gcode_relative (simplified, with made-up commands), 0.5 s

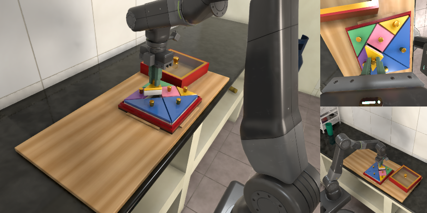R 532 -193 108, 0 1 -100, -100 10 0, 15. Base. Camera 131 382 521, 43 -67 -60, -81 -58 6

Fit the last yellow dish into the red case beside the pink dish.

G91 G1 X-0.7 Y0.5 Z-3.9 A-0.1 B-0.1 C-0.8 S0.0
